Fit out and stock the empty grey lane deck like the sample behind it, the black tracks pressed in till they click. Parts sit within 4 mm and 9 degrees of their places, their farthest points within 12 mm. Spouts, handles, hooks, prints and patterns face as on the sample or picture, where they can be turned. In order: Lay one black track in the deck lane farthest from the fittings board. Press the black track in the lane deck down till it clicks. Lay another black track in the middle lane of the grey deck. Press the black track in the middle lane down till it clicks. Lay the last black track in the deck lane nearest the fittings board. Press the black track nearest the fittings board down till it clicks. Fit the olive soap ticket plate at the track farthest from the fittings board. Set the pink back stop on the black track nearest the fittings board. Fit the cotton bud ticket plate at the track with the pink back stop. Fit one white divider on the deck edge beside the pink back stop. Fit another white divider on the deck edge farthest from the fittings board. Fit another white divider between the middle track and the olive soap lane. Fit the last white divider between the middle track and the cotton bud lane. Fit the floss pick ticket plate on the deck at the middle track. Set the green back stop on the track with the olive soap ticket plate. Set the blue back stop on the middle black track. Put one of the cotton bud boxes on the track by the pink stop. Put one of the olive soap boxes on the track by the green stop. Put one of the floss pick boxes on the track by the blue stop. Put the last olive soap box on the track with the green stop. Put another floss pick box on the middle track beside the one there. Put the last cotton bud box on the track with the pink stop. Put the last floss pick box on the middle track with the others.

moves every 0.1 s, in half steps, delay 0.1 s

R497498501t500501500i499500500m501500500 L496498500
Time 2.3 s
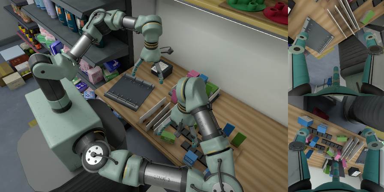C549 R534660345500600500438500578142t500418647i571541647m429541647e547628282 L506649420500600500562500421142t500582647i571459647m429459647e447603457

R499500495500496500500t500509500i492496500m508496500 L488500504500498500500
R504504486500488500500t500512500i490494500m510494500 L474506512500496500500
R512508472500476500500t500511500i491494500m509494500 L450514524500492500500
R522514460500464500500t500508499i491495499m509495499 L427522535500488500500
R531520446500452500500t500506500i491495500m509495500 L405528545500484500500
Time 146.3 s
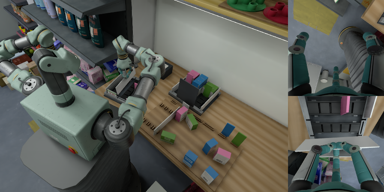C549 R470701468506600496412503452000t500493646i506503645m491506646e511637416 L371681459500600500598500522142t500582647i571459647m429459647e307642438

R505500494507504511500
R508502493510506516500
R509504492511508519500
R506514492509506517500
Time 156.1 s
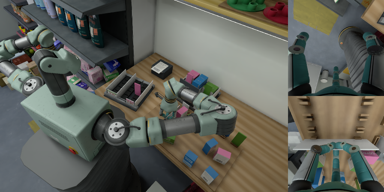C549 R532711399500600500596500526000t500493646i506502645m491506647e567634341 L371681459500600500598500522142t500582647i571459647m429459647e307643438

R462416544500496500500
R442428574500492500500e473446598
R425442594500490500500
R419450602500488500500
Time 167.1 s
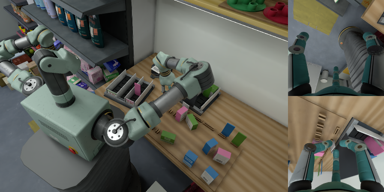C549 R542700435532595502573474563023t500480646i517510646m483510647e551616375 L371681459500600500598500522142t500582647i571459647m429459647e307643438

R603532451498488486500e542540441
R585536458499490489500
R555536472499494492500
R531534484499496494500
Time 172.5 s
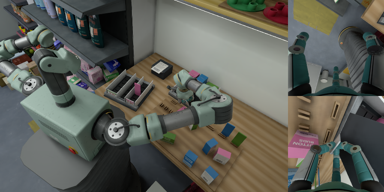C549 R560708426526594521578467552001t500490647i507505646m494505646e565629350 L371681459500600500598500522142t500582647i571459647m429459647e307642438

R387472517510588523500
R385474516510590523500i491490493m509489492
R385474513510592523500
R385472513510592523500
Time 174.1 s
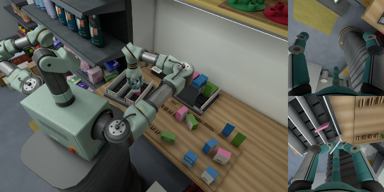C549 R484690437506600497505497400001t500490647i507505645m494504646e538632398 L371681459500600500598500522142t500582647i571459647m429459647e307642438

R392496514498590509500
R416538510498570506500
R445580505498546506500
R474604500
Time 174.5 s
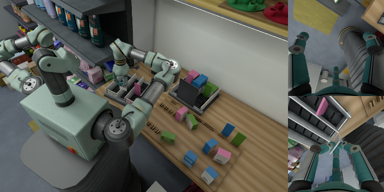C549 R465690440499600494456494410002t500490647i507504645m494504646e527638408 L371681459500600500598500522142t500582647i571459647m429459647e307642438

R491602498500510503500
R498580496
R500558497e496546499
R500532497e494528501
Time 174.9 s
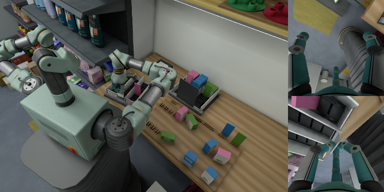C549 R462706440496600493447493415001t500490647i507504645m494504646e525652409 L371681459500600500598500522142t500582647i571459647m429459647e307642439

Re497516500
Rt499514492i494489494m506489494
hold
hold
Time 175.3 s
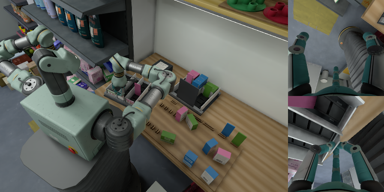C549 R462711440497600494447493415002t500489647i507504645m494504646e525655409 L371681459500600500598500522142t500582647i571459647m429459647e307642438

hold
hold
R501498496504498498500
R501500496510498497500
R501504496512496497500
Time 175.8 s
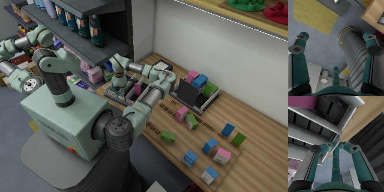C549 R462711440497600495448494415002t500489647i507504645m494504646e525655409 L371681459500600500598500522142t500582647i571459647m429459647e307642439

R501504496514496496500
R502506494514496496500
R502504494512498497500
R501506496510498497500
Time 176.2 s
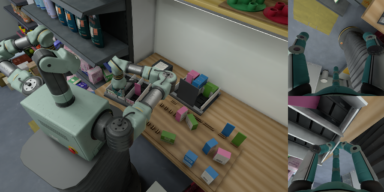C549 R462712440499600502450502414002t500489647i507504645m494504646e526655408 L371681459500600500598500522142t500582647i571459647m429459647e307642438

R501510496
R501512498
R501514498
R501510498
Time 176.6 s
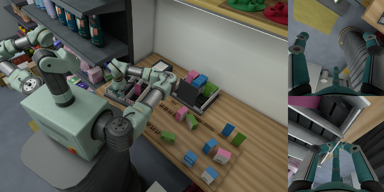C549 R462714440500600505450505413002t500489647i507504645m494504646e526656408 L371681459500600500598500522142t500582647i571459647m429459647e307642438

hold
Rt499515492i495489495m507490494
hold
hold
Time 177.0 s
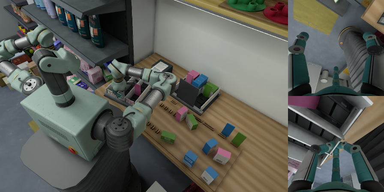C549 R462715440500600505450505413002t500489647i507504646m494504646e526657408 L371681459500600500598500522142t500582647i571459647m429459647e307642438

R501504496
R501510496
R501514496
R500514497
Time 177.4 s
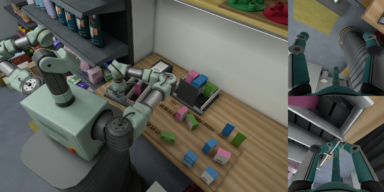C549 R462716440500600505450505413002t500489647i507504646m494504646e526658408 L371681459500600500598500522142t500582647i571459647m429459647e307642438

hold
hold
hold
hold
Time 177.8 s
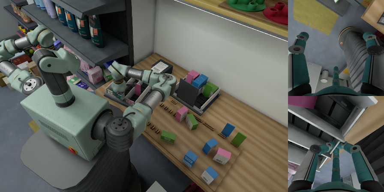C549 R462718440500600505450505413002t500489647i507504646m494504646e526659408 L371681459500600500598500522142t500582647i571459647m429459647e307642438

Rt500508496i497495497m503495497
Rt500500501i499500500m501500500
Rt500498500i501501500m499501500
Rt500497500i503501500m497501500
Rt500497499i504501500m496501500
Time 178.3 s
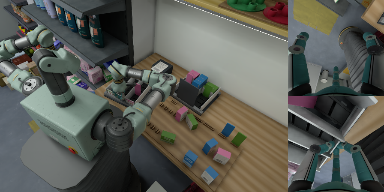C549 R462718440500600505450505413005t500487648i508506646m493505647e526659408 L371681459500600500598500522142t500582647i571459647m429459647e307642438

Rt500493499i508504500m491504500
R502498497i508504500m492505500
hold
Ri503502501m497502500
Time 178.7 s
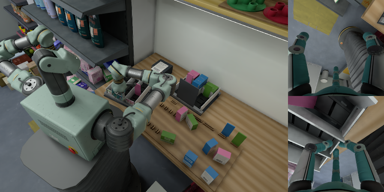C549 R462718440500600505450505413020t500480647i515509646m485509646e526659408 L371681459500600500598500522142t500582647i571459647m429459647e307642439

hold
R500488497m499500500
R500472497
R502446497
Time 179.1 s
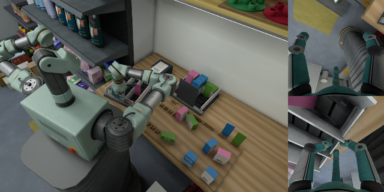C549 R462717440500600505450505413024t500480647i517510647m483510646e526659408 L371681459500600500598500522142t500582647i571459647m429459647e307642439

R508422493
R532416482500496500500
R569430465500490500500
R604452450500486500500
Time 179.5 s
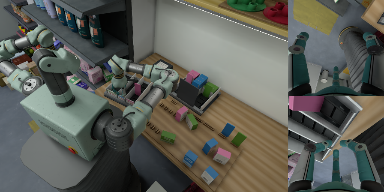C549 R465706439500600506451505413024t500480647i517510647m483510646e528652407 L371681459500600500598500522142t500582647i571459647m429459647e307642439

R625472439500482500500
R632482434498482499500e605484394
R632486434498480499500e597488388
R631486435498482499500
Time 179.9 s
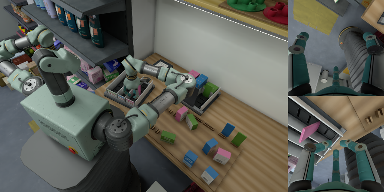C549 R485701429500600505460505409024t500480647i517510647m483510646e544646394 L372681459500600500598500522142t500582647i571459647m429459647e307642439

R629486437498482499500
R631488435498482499500
R632488434498480499500
R632488434498480499500
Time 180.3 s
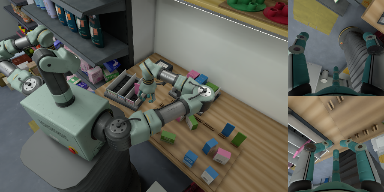C549 R506699419500600505470504405024t500480647i517510647m483510646e558644373 L371681459500600500598500522142t500582647i571459647m429459647e307642438

R632486434498480499500
R631486435498482499500
R631486435498482499500
R631486435498482499500
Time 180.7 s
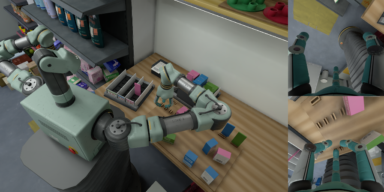C549 R528698409499600504481504402024t500480647i517510647m483510646e566641349 L371681459500600500598500522142t500582647i571459647m429459647e307642438

R631488435498480499500
R631488435498480499500
R631488435498480499500
R631486435498482499500
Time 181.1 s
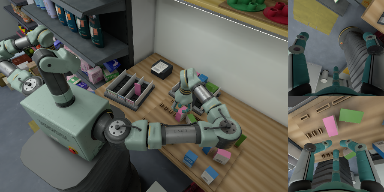C549 R550696398499600503492503400024t500480647i517510647m483510646e568640330 L371681459500600500598500522142t500582647i571459647m429459647e307642438

R631486435497482498500
R629486437497480498500
R629488437497480498500
R629486437498480499500
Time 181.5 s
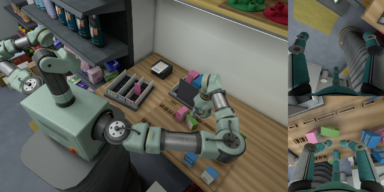C549 R572694388499600502502502400024t500480647i517510647m483510646e566640317 L372681459500600500598500522142t500582647i571459647m429459647e307642438

R629488434498480499500
R631486435500480497500
R629488434500480497500
R629486437500482497500
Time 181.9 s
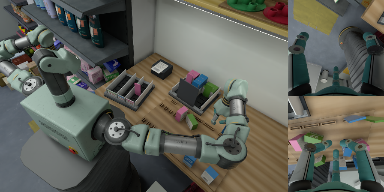C549 R594692377499600501513501401024t500480647i517510647m483510646e566639313 L372681459500600500598500522142t500582647i571459647m429459647e307642438

R628486438498482499500
R619490441498482499500
R604498447498484499500
R575508460500488497500
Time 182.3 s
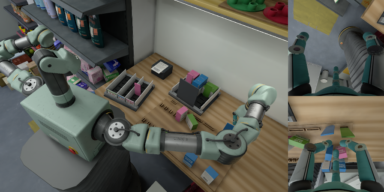C549 R615691367499600501523501403024t500480647i517510647m483510646e566638316 L372681459500600500598500522142t500582647i571459647m429459647e307642438

R543522478
R517524491500496497500
hold
hold
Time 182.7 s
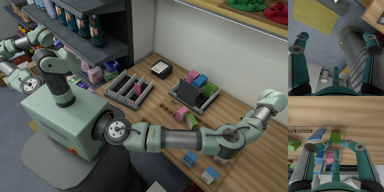C549 R623694363500600501527501404024t500480647i517510647m483510646e567638321 L372681459500600500598500522142t500582647i571459647m429459647e307642438

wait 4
R496496499
hold
hold
hold
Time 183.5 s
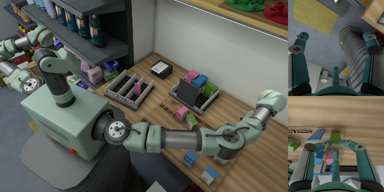C549 R623695363500600501528501404024t500480647i517510647m483510646e567639320 L372681459500600500598500522142t500582647i571459647m429459647e307642438

R496506499498502499500
R494516501497506500500
R496528502
R496532502
R497532500
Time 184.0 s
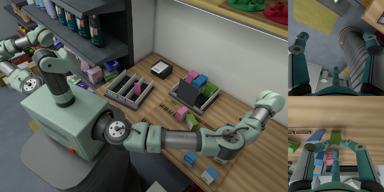C549 R623697364500600499525499403024t500480647i517510647m483510646e567640321 L372681459500600500598500522142t500582647i571459647m429459647e307642438

R496528499
R497516498
hold
hold
